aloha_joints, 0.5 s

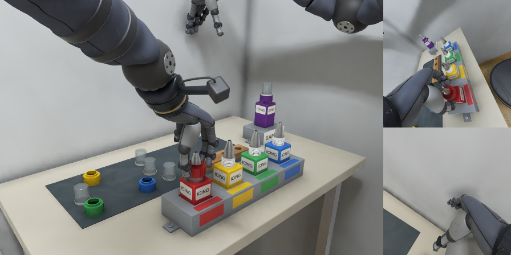R joints 63 26 -41 83 36 -89 32, 681 -191 315, 0 0 -100, 100 0 0, 96, tips 15 -12 123, 21 106 124, 4 106 125, -13 107 122, -28 104 102. L joints 89 50 -127 117 78 -21 -11, 398 122 105, 0 0 -100, -22 98 0, 44, tips 15 -17 124, 23 -76 125, 7 -76 126, -10 -40 66, -21 -39 60. Torso joints 829. Camera 20 504 374, 67 -66 -34, -70 -72 0
[1.559, 0.875, -2.210, 2.042, 1.366, -0.367, -0.191, 0.46, 0.015, -0.017, 0.124, 0.023, -0.076, 0.125, 0.007, -0.076, 0.126, -0.010, -0.040, 0.066, -0.021, -0.039, 0.060, 1.108, 0.452, -0.709, 1.443, 0.628, -1.552, 0.554, 1.00, 0.015, -0.012, 0.123, 0.021, 0.106, 0.124, 0.004, 0.106, 0.125, -0.013, 0.107, 0.122, -0.028, 0.104, 0.102, 0.829]

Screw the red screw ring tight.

[1.113, 0.968, -1.758, 2.231, 0.483, -0.848, 0.930, 0.46, 0.015, -0.017, 0.124, 0.023, -0.076, 0.125, 0.006, -0.077, 0.126, -0.010, -0.041, 0.066, -0.021, -0.040, 0.059, 1.111, 0.452, -0.708, 1.442, 0.630, -1.554, 0.552, 1.00, 0.015, -0.012, 0.123, 0.021, 0.106, 0.124, 0.004, 0.106, 0.125, -0.013, 0.107, 0.122, -0.028, 0.104, 0.102, 0.826]
